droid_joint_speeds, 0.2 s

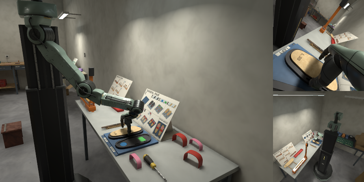R joints -54 33 46 36 -104 -124, 274 458 50, -10 2 -99, -99 1 10, 59, tips 20 3 149, 20 108 150, 8 54 77, -14 51 69. Torso joints 771. Base. Camera 1309 -54 644, -84 48 -26, 50 87 1

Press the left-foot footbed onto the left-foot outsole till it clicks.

[0.00, 0.01, -0.02, 0.00, 0.01, -0.01, 0.48, 0.000, 0.000, 0.000, 0.000, 0.000, 0.000, 0.000, 0.000, 0.000, 0.000, 0.000, 0.000, 0.000, 0.000, 0.000, 0.00]
